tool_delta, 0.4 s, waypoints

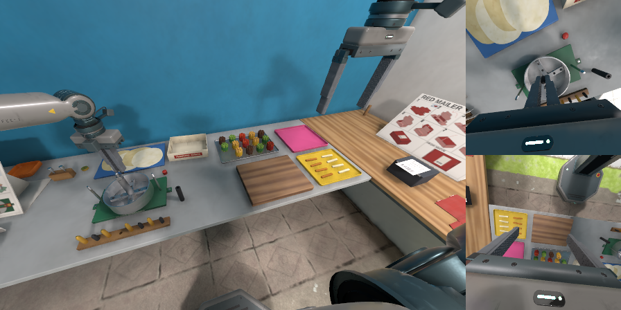R 301 181 407, 0 100 0, -96 0 -28, 128. L -442 442 417, -1 100 0, 100 1 2, 12. Base. Camera 599, 0 67 75, 100 0 0

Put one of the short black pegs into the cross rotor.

R500500500 L498496532499500499489 B500500500
